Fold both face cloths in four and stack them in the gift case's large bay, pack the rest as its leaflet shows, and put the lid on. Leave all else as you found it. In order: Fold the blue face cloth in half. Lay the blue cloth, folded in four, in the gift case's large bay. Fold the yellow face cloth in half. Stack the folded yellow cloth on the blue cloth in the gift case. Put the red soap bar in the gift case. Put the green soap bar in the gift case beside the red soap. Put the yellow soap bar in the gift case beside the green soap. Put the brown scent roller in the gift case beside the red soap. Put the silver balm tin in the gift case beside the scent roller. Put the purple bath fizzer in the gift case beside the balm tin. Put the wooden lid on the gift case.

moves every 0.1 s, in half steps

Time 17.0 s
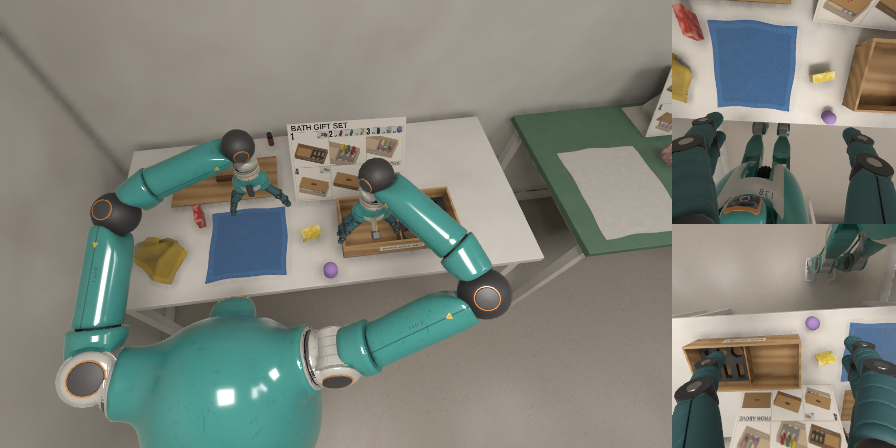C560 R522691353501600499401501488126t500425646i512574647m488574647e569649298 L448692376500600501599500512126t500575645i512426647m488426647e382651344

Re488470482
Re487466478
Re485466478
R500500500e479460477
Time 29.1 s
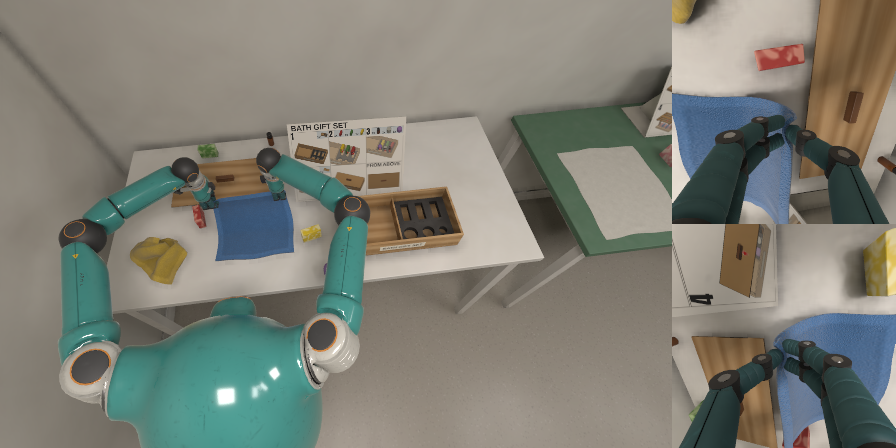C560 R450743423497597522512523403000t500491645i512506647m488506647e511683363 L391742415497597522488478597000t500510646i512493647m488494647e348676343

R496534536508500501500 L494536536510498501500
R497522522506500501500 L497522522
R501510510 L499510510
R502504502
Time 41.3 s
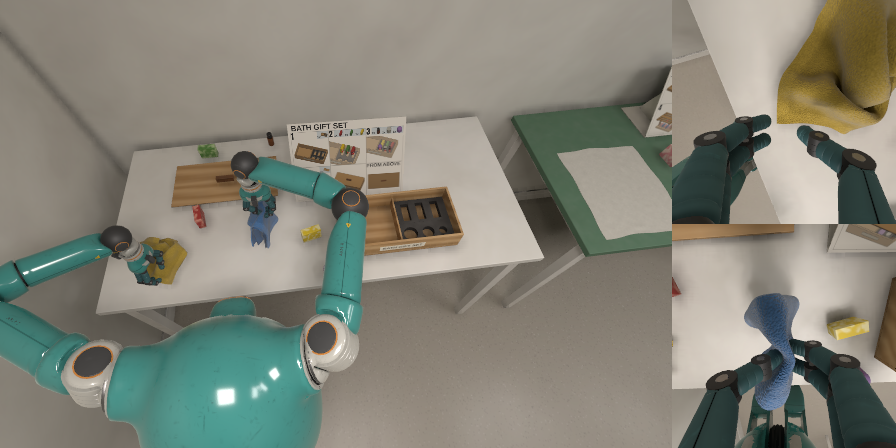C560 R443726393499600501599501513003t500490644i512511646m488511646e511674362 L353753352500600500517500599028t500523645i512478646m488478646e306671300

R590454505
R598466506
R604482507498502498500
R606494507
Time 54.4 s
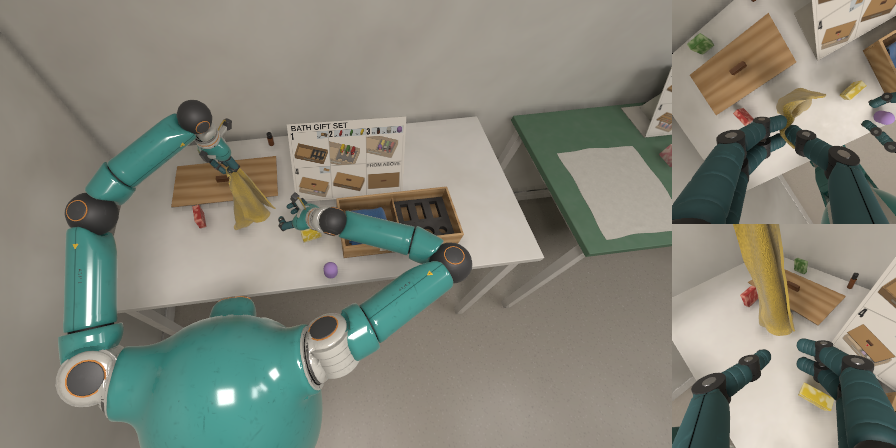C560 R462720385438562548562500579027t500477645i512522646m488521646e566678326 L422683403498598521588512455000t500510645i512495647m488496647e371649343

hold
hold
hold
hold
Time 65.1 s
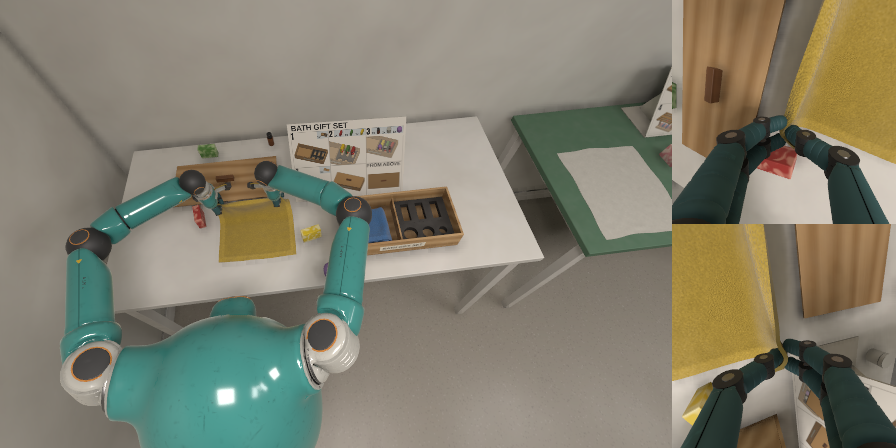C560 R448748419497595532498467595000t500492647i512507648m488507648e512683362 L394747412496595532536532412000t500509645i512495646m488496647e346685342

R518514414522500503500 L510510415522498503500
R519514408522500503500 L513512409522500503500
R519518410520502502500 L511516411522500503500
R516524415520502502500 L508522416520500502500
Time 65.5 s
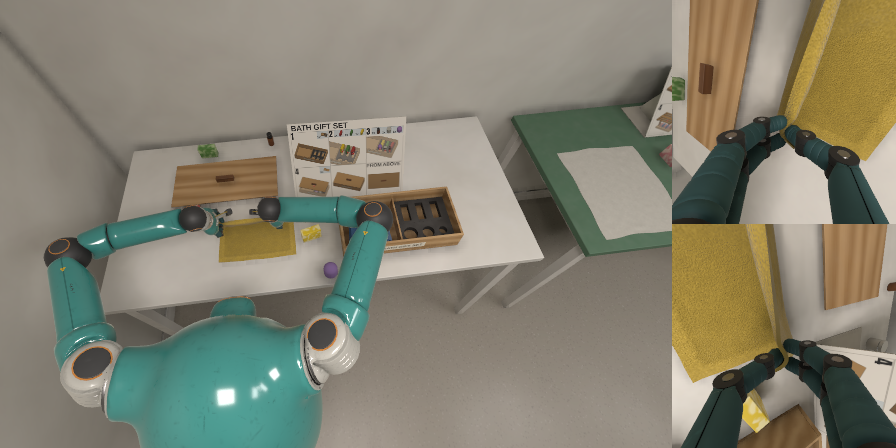C560 R451751400495588547499453588000t500492647i512507648m488507648e525684359 L397749394495588547535546419000t500509645i512495646m488496647e335686335

R513532423518502502500 L507530424518500500500e478516485
R512538431516502502500 L506536430516500502500e487524488
R511542441512500501500 L505540440512498501500
R508540451510500501500 L504538452508498501500
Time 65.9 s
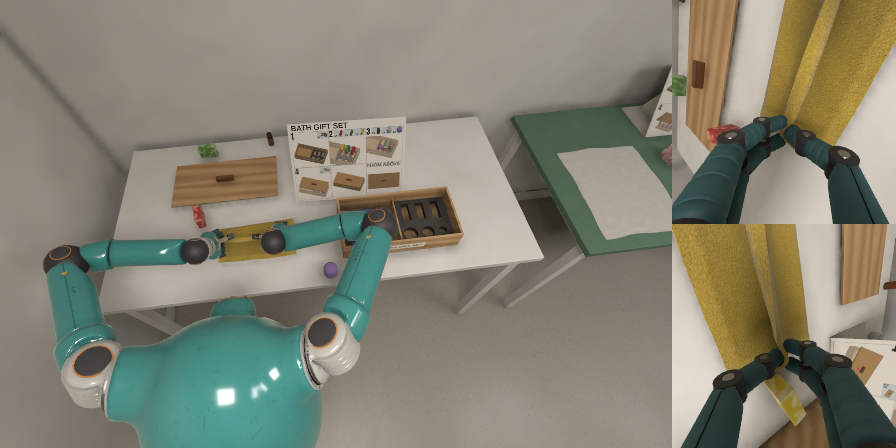C560 R453758387494582556499444583000t500492647i512507648m488507648e529689357 L399757380494582556535554424000t500509645i512495646m488496647e331691332

R507542463 L500540464504498500500
R505538472 L499536474
R504528484 L500526484502500502500
R503520490 L499520490
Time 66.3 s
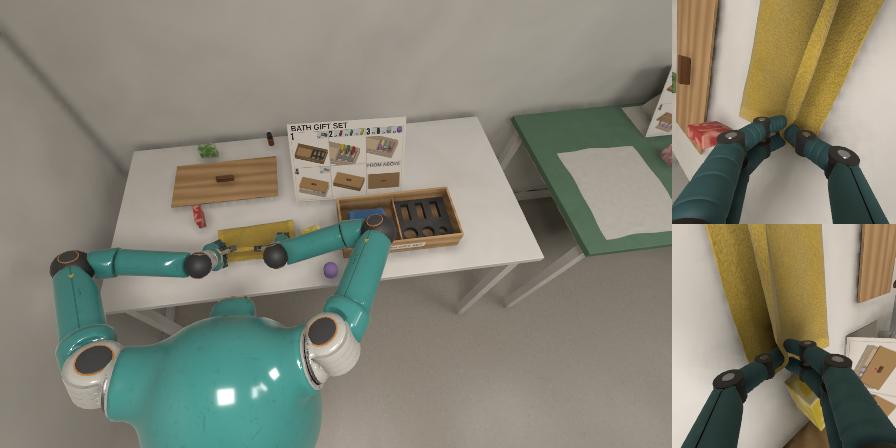C560 R454765381494582557500443582000t500492647i512507648m488507648e528695356 L399763375494581558535556425000t500509645i512495646m488496647e331697332

R502510496
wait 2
Rt500520489i500484492m500484492 Li500519490m500520489
R502502498t500510494i500493495m500494495 Lt500484491i500511494m500512493
Rt500489498i500512498m500512498 Lt500501498i500495499m500495498
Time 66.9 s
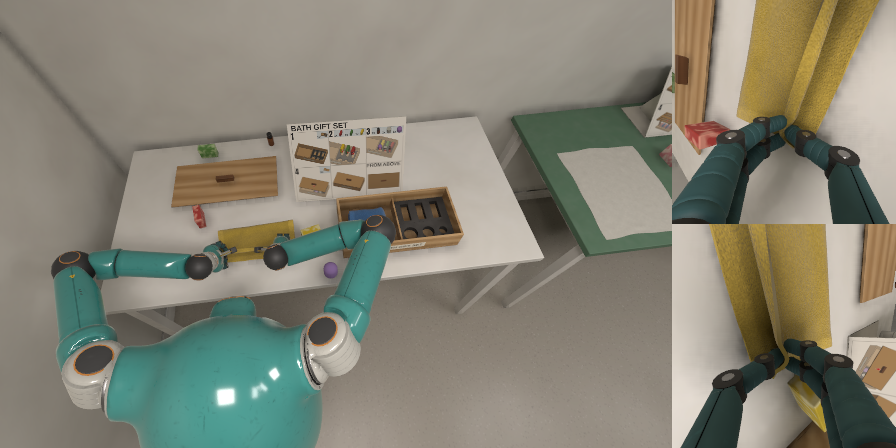C560 R454765381494582557500443582000t500492646i512508648m488507648e528696356 L400764375494582558535556425000t500509645i512495646m488495647e332698332

Rt500475499i500524499m500523499 Lt500512500i500484500m500484499
Rt500472500i500526500m500526500 Lt500515501i500482500m500482500
Rt500481500i500518500m500519500 Li500484501m500484501
Rt500492500i500508500m500509500 L500500500t500506501i500493501m500493501
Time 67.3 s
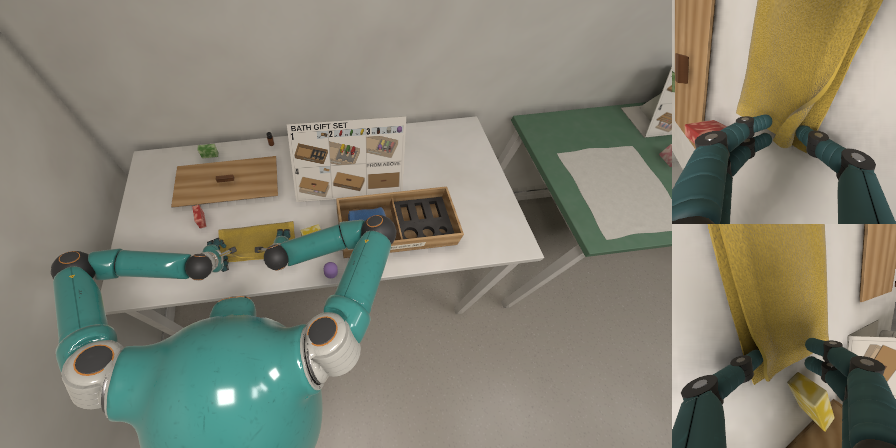C560 R454765381494582557500443582046t500468645i512532647m488532647e529696356 L399764375493581558535556425028t500523645i512478646m488478647e332698331

Ri500502500m500502500 Lt500501500i500499500m500499500
Rt500496501
R500502498t500495501 L500500498
R500502496
R500502496t500495501 L500500498
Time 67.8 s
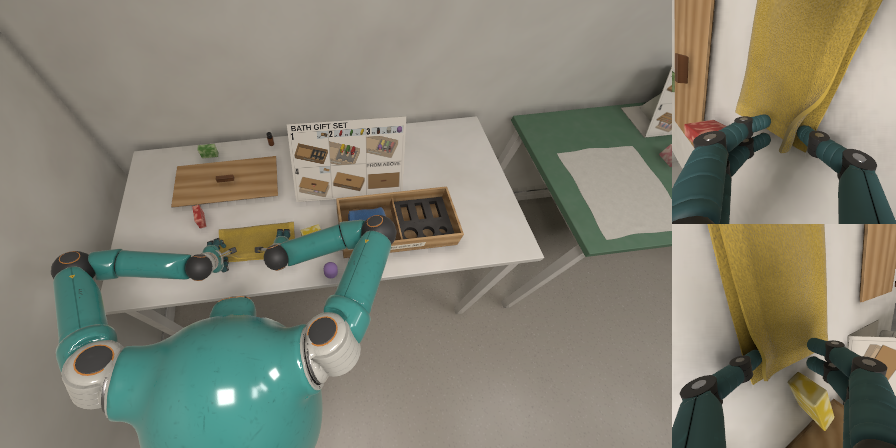C560 R454765381494582557500443582048t500468645i512533647m488533647e529696356 L399764374493581558535556425028t500523645i512478646m488478647e332698331

R500500496t500494501 L500496496
R501494492 L501488492
R501486492 L499474492
R497470494498504504500 L493452491498498498500
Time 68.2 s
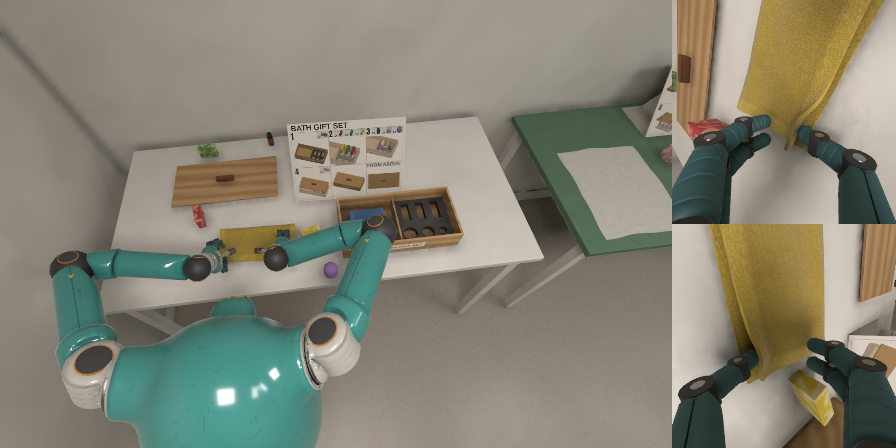C560 R454764380494582557500443582051t500464646i512533647m488533647e529695356 L399762373493581558535556425028t500523645i512478646m488478647e331696331

R490456499493512509500t500499500 L485430494493494495500
R483446506486528516500t500503500 L476418499487490492500
R478446513479542522500 L469416502481486490500
R472452517473552525500 L464424500475480489500
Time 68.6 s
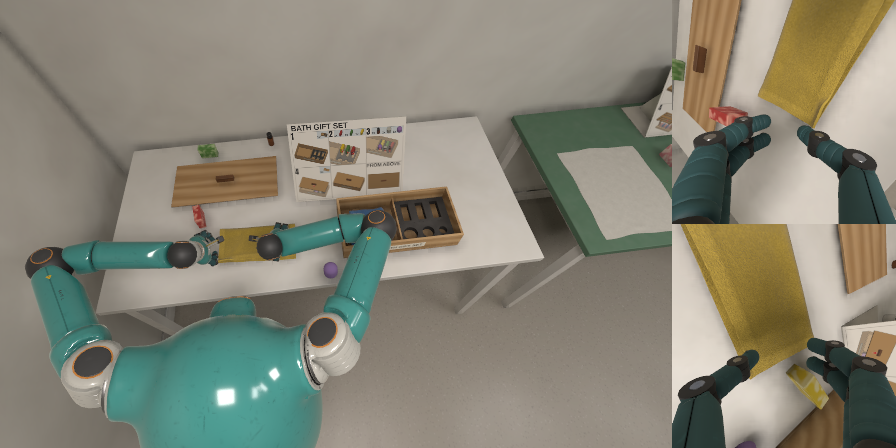C560 R451753380495586550522452585052t500464646i512533647m488533647e528691357 L394745372494586550543547423028t500523645i512478646m488478647e325684328

R466460518469560526500e468488514 L456436495471478486500
R460474517467564524500 L445456487471476486500
R452484516469566522500 L432474482471476488500
R445492518470568518500 L422490477471476490500
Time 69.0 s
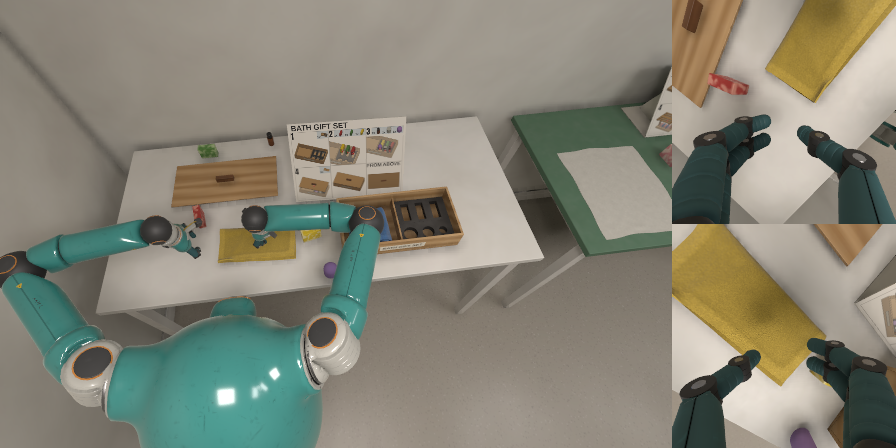C560 R443747384498595530566479572051t500465646i512533647m488533647e519691360 L383735369496595530559527424028t500523645i512478646m488478647e318676320

R444496517470570515500 L419498472471474490500
R444500515471570511500 L419500472471474492500
R446500516473566507500 L421500474470476494500e475482457
R454500513477556503500 L434500478474480497500
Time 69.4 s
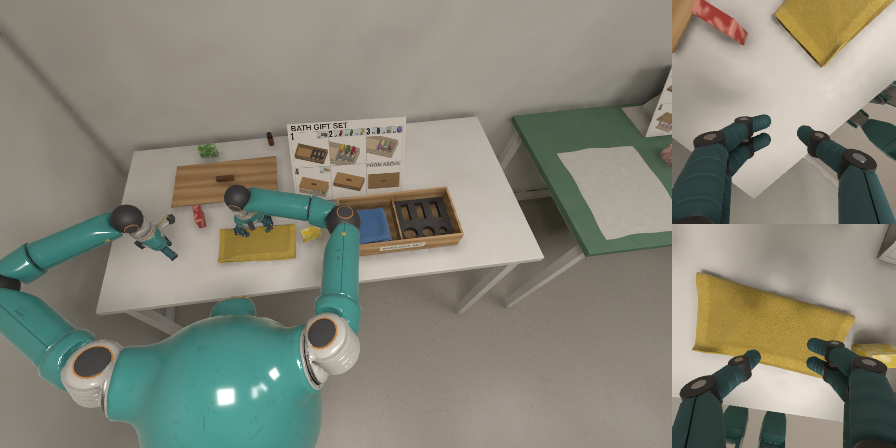C560 R431747387500600509595497532051t500465646i512533647m488533647e503694363 L366735363499600509574507433028t500523645i512478646m488478647e310673309

R465500510482544502500 L450500484482484498500
R479500506490526501500 L471502488490490499500
R492500503496512502500 L487500494
hold
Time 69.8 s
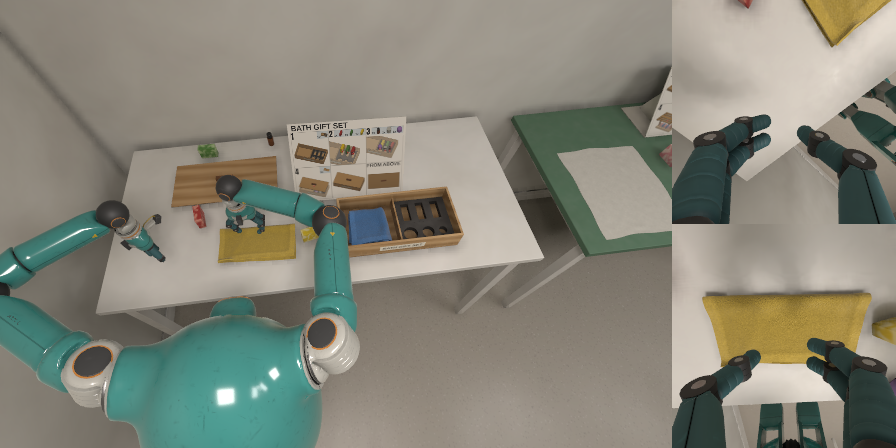C560 R426747388500600500599500511051t500465646i512533647m488533647e496694363 L359735360500600500579500439028t500523645i512478646m488478647e309671305

hold
L500502502498500500500
hold
L500500500
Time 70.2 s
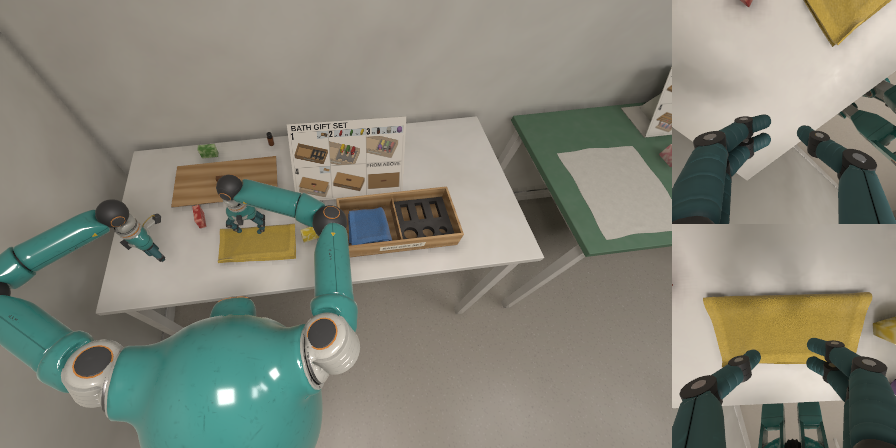C560 R426747388500600500599500511051t500465646i512533647m488533647e496694363 L359735360500600499579499439028t500523645i512478646m488478647e309672306

R500502500
R502512500
R502524498500502498500
R502544496500504498500
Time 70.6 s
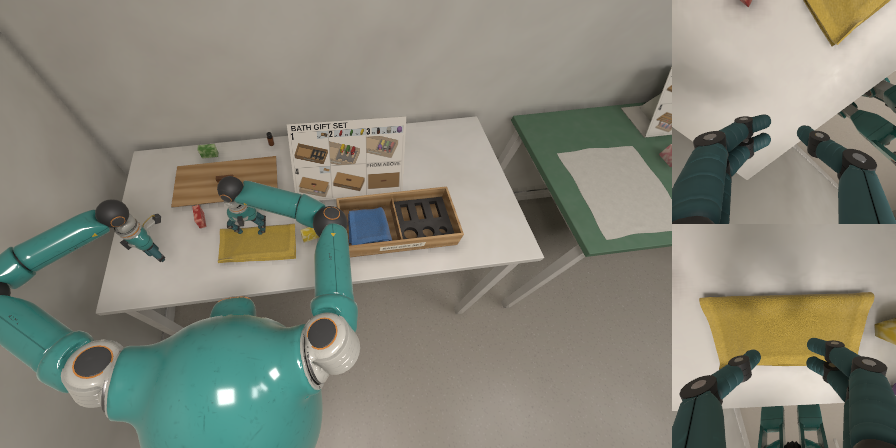C560 R426750388500600500599500510051t500465646i512533647m488533647e496695363 L359735360500600499579499439028t500523645i512478646m488478647e309672305

R502560496500504500500
R502566496500504500500
R502560496
R500550498500502500500
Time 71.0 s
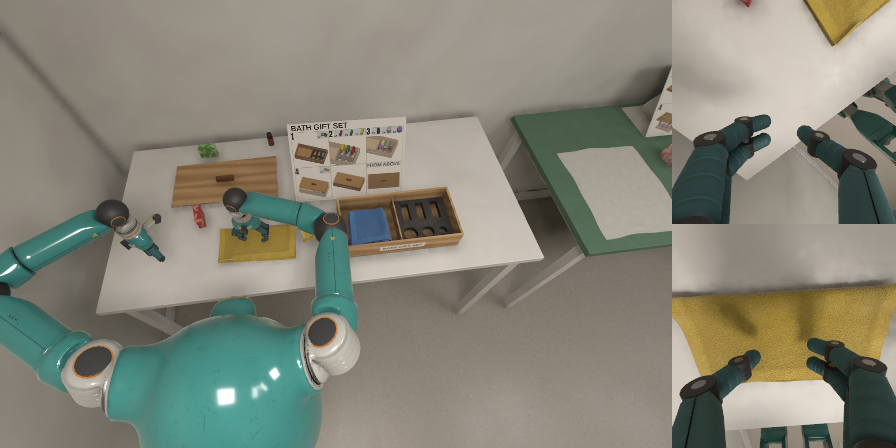C560 R427763387501600500600499507051t500465646i512533647m488533647e496702361 L359735360500600499579499439028t500523645i512478646m488478647e309672306

R500538500
R500526500
R500516500
hold
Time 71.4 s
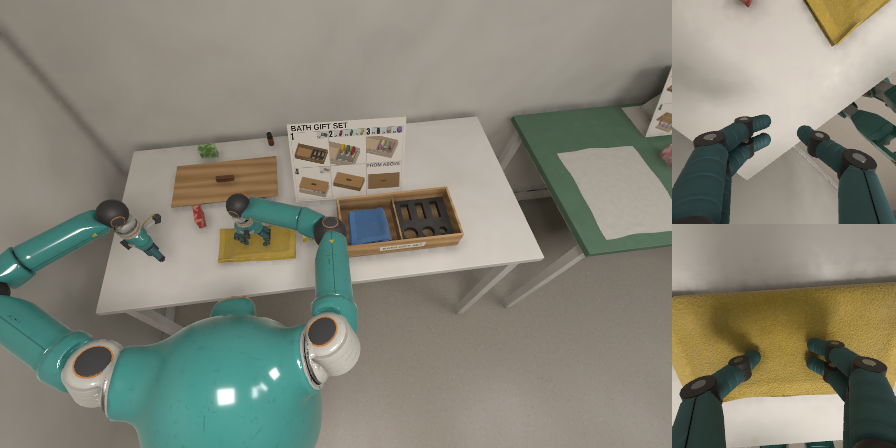C560 R427769387501600500600499507050t500465646i512533647m488533647e496705360 L359735360500600499579500439028t500523645i512478646m488478647e309671305

hold
R500504500t500501499
R500506500
hold
R500506500
Ri500499500
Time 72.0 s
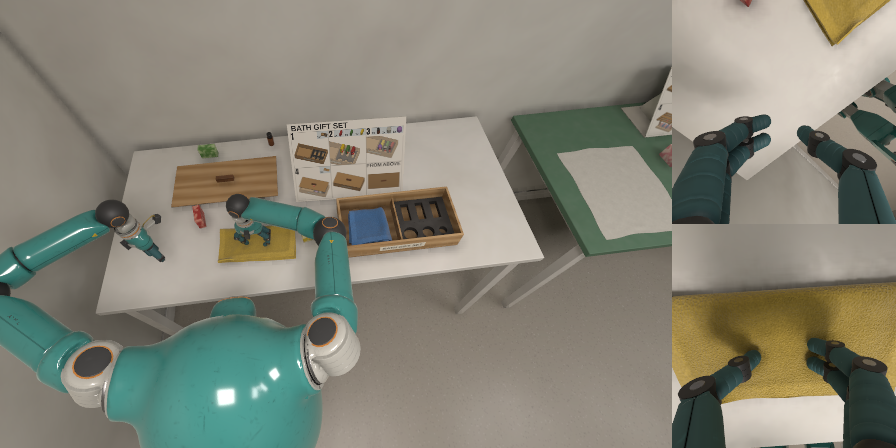C560 R427769387501600500600499507050t500466645i512533647m488533647e496705360 L359735360500600499579499439028t500523645i512478646m488478647e309672305

R500506500
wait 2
Rt500504500i500495500m500495500
hold
R500508500
Rt500504500i500495500m500495500
Rt500504500i500495500m500495500
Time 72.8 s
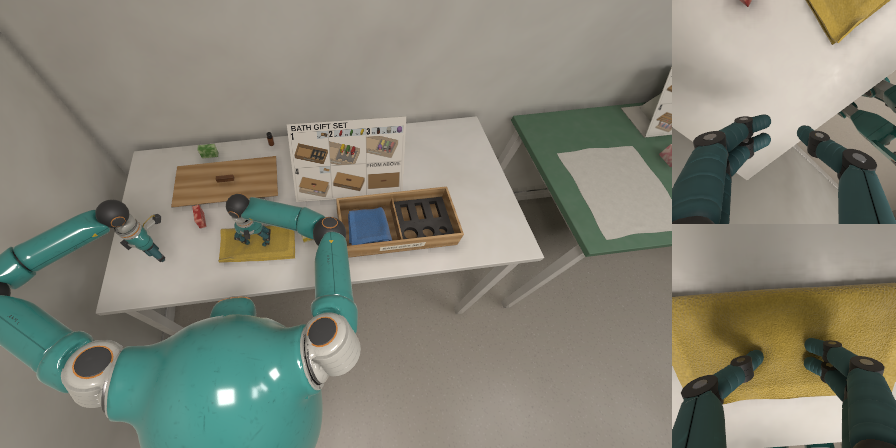C560 R427769387501600500600499507043t500469645i512530646m488529646e495705360 L359735360500600499579499439028t500523645i512478646m488478647e309672306

Rt500504500
Rt500504500i500495500m500495500
Rt500504500i500495500m500495500
Rt500504500
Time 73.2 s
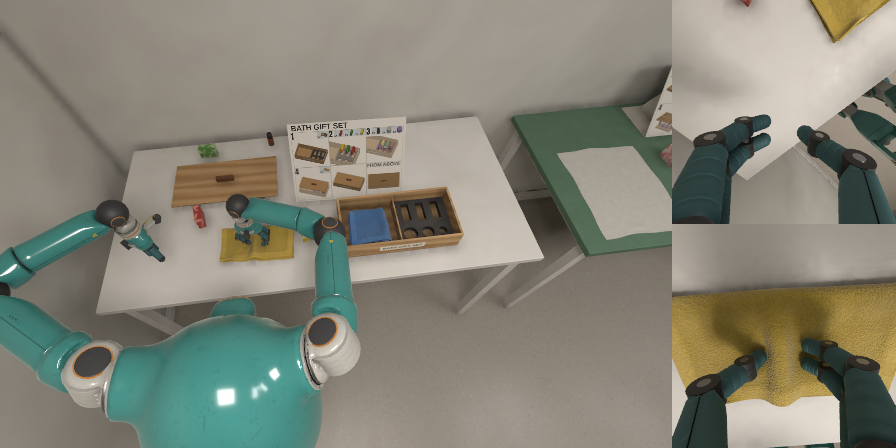C560 R427769387501600500600499507035t500473645i512526646m488525646e495705360 L359735360500600499579499439028t500523645i512478646m488478647e309672306

R500506498t500504500i500495500m500495500
Rt500504500
R500508498t500504500i500496500m500496500
Rt500504500i500496500m500496500
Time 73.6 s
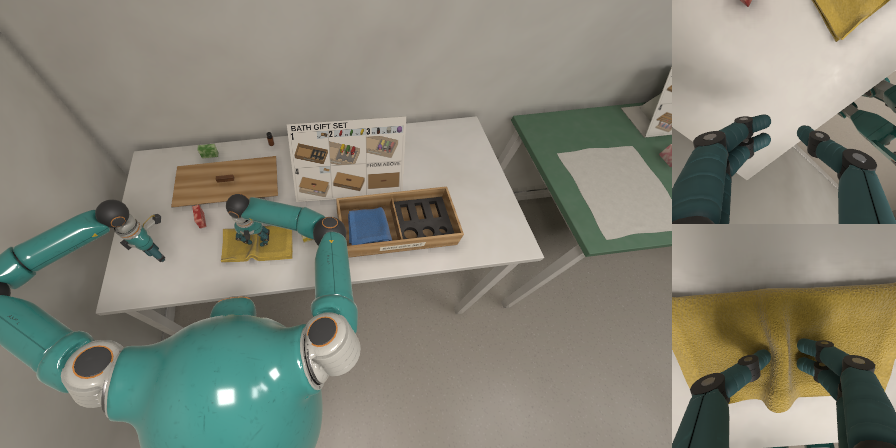C560 R427769387501600500600499507028t500477645i512522646m488522646e496705360 L359735360500600499579499439028t500523645i512478646m488478647e309672306

Rt500504500i500496500m500496500
Rt500504500i500496500m500496500
Rt500504500i500496500m500496500
Rt500504500
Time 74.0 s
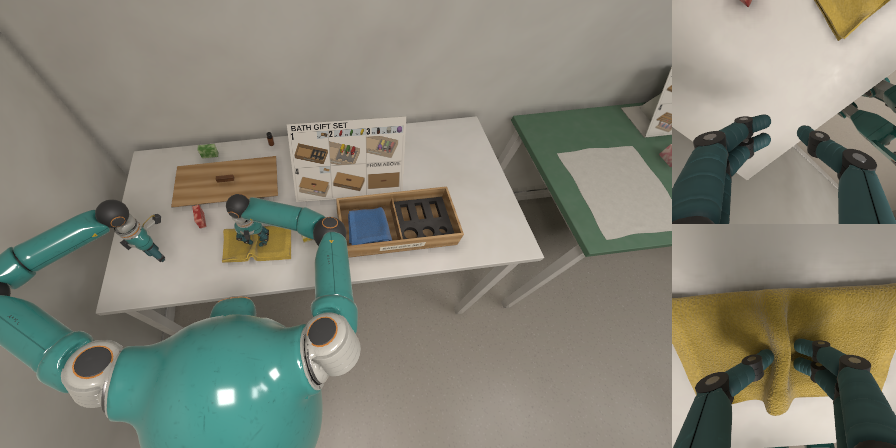C560 R426769387501600500600499507020t500481645i512519646m488518646e496705360 L359735360500600499579500439028t500523645i512478646m488478647e309672305

R500508498500500500500t500505500i500496500m500496500
Rt500505500
Rt500505500i500496501m500496501
R502510500t500505500
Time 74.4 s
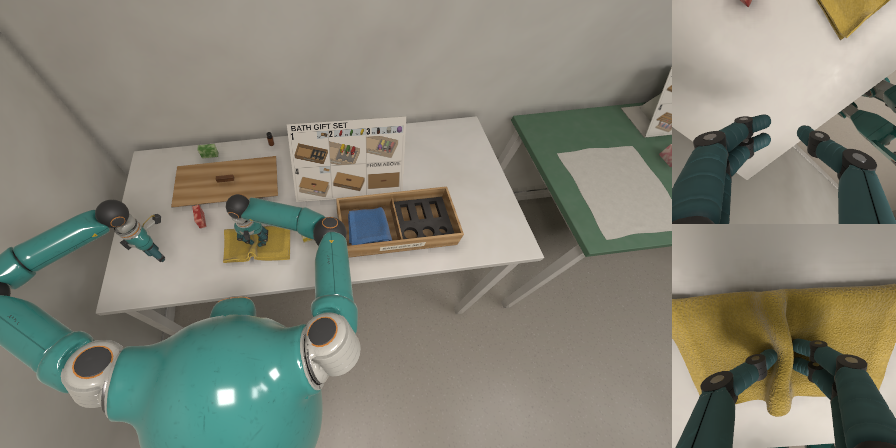C560 R426769387500600501600499507014t500484646i512516647m488515647e496705360 L359735360500600499579500439028t500523645i512478646m488478647e309672305

Rt500505500i500495500m500496500
R502508500t500506500i500494500m500494500
Rt500501500i500494500
Rt500500499i500494500m500494500
Ri500498499m500493499
Rm500493499
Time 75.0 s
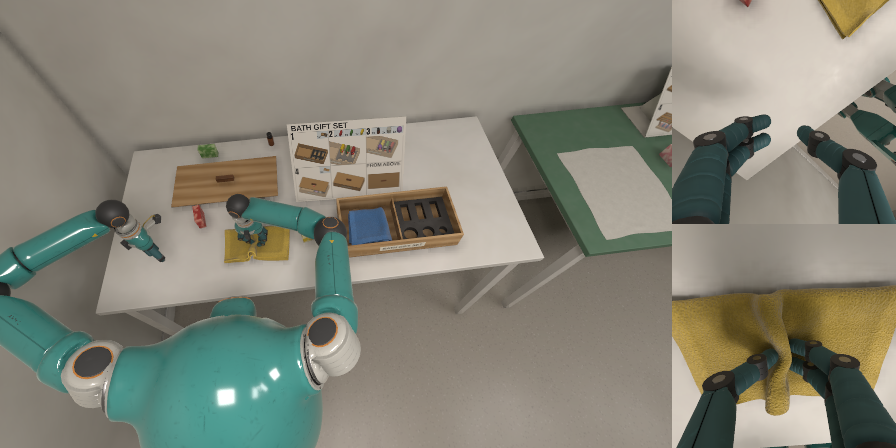C560 R427769387501600500600499507009t500485646i512513647m488509647e496705360 L359735360500600499579499439028t500523645i512478646m488478647e309672306

R498508498t500503499i500497499m500498499
Rt500512495i500490496m500492496
Rt500521490i500483493m500485492
Rt500526486i500479490m500480490
hold
